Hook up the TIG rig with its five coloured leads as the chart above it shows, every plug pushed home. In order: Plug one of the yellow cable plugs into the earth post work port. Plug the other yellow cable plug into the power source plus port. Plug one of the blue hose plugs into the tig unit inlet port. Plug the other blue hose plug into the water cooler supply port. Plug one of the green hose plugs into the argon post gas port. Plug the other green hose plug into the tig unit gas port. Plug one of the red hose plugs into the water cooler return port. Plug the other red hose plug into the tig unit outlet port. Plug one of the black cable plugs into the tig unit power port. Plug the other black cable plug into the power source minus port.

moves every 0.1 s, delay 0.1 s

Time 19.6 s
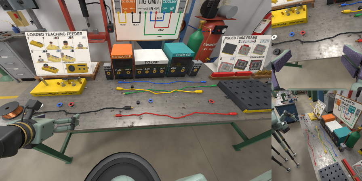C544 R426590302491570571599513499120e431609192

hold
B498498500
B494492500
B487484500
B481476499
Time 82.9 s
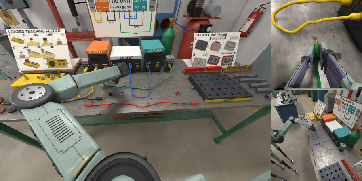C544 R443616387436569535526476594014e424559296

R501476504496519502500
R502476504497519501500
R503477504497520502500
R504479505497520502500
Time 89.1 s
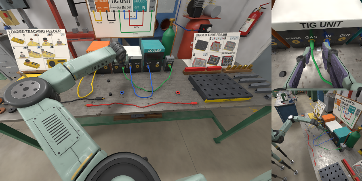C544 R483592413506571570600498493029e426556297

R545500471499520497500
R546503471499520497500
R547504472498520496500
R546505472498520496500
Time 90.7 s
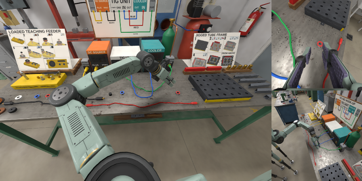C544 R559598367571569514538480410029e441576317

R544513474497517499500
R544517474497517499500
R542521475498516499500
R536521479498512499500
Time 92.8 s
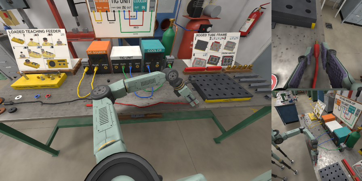C544 R590619349571568483503474404023e462589329

R500500500
hold
hold
hold
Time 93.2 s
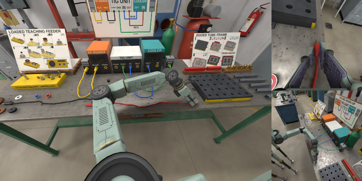C544 R590619349571568483503474404014e462589329

hold
hold
hold
hold
R499490501501495500500
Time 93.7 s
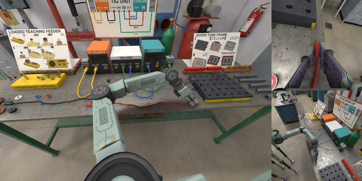C544 R590619349571568483503474404014e462589329

R497478502502490500500
R495466504503485500500
R493460505503482500500
R492462509503481501500
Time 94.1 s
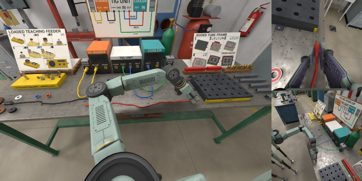C544 R589609350573569497518477404014e457577328

R490466513503481501500
R488473518503481501500
R486479522503480501500
R483486527502480501500
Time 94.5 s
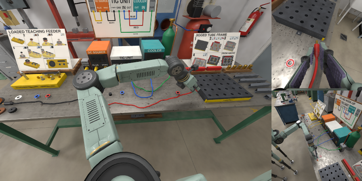C544 R584596356569569520544481412014e454561324

R481492532503480502500
R479497536503480502500
R479500538503480502500
R478501538502480502500
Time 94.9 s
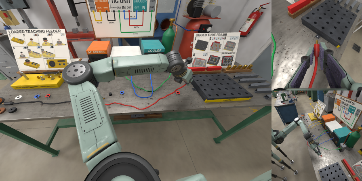C544 R576593370559570541568485428014e453553321

R478501538502480503500
R478501539502480503500
R479501538502480503500e512500506
R479502539502479503500e513509510
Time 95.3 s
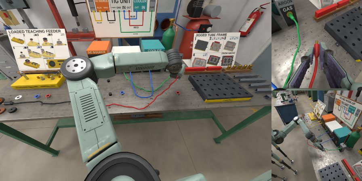C544 R567593386542570557586490450014e456550322

R479502539501480504500e516505510
R479502539501480504500
R480502538502480504500
R480506540501480503500
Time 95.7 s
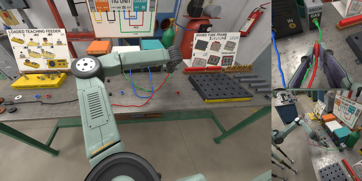C544 R558594402521571568597494476014e463550326

R481510541501482503500
R484515536500485503500
R487520531500488503500
R491521524500492502500
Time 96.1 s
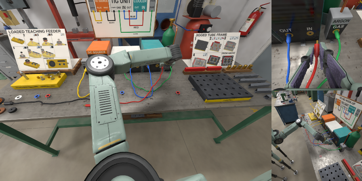C544 R551598418501571571600498500014e473553330

R493519519501495501500
R497510510
R499504503500499500500
hold
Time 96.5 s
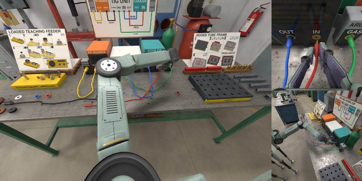C544 R548604424496570571600500507014e475556331

hold
hold
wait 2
R501500500
hold
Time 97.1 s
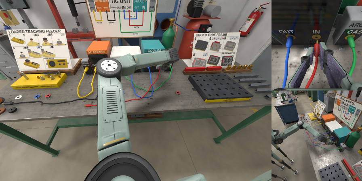C544 R548604424495570571600500507014e476556331

hold
hold
R499500502500497500500
R499500504500495500500
R499500506500495500500
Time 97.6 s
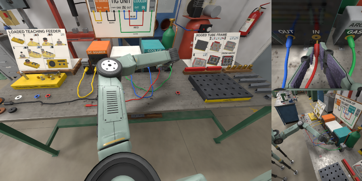C544 R548604425494571571600500509014e477557332

R500500506
R500500506
R499500506
R499500505
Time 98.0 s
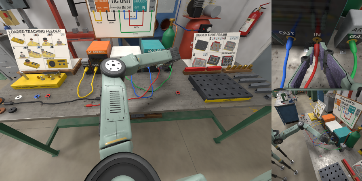C544 R548604427491571570599500513014e479557333

R500500504
R500500504
hold
hold
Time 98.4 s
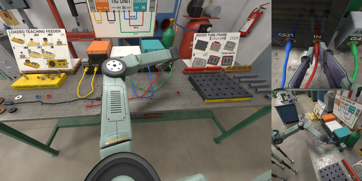C544 R548604428491571570599500513014e480558333

hold
R500501505
R499501508
R498502510
R498501510
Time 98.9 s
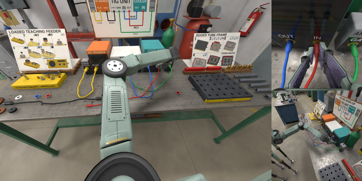C544 R548605430491571570599500513014e481558333

R497501512
R497502513
R497502510
R498502509
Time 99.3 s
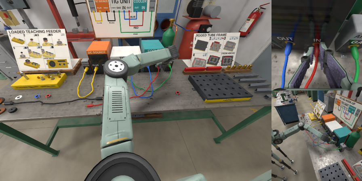C544 R548604431491572569599500513014e482559334

R499502505
R500501501
R500501499
R500501498
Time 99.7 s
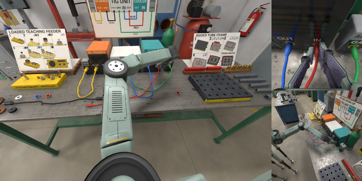C544 R548604431491571570599500513014e481558333

hold
hold
R501500498500500501516
hold
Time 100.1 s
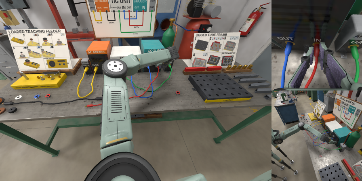C544 R548604431491570571599500513014e481558333

R500500499
hold
hold
hold
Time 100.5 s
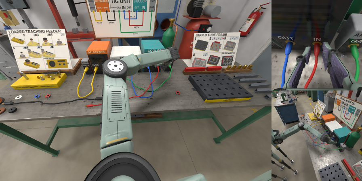C544 R548604430491570571599500513030e481558333

R501499499
R501490494
R500480486500499499500
R493472477500496499500
R485471470500493499500
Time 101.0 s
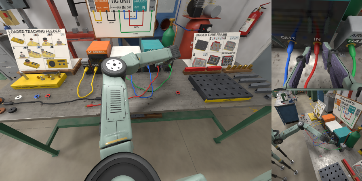C544 R548599426491570571599499514030e478553331

R474480467500489498500
R465490466500486498500e471495490
R458497467500484498500e469501490
R457501468500484497500e471500489
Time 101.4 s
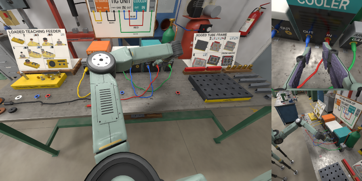C544 R536592412481570569596497529030e466550327

R457503468500484498500
R457504468500484498500
R456505469500483498500
R455505468501483498500
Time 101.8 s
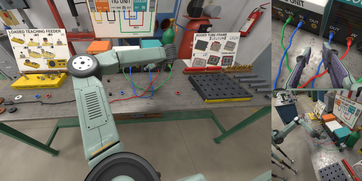C544 R519593399469570565587492549030e454548320

R456504469501484498500
R456505468501484498500
R457505469501484498500
R457504468501484498500
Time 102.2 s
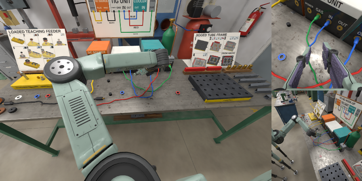C544 R501595386458570558574488567030e443547312

R455504468501483499500e477492475
R455505468501483499500e479491474
R457504469501484499500e478495474
R457504468501484498500e477499473
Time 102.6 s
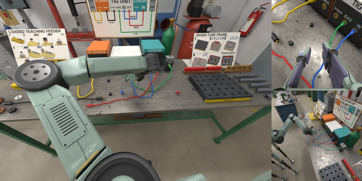C544 R483596373448569549557485581030e433545301

R456505468502483498500
R457505469502484499500
R457506469502484499500
R457507469502483499500
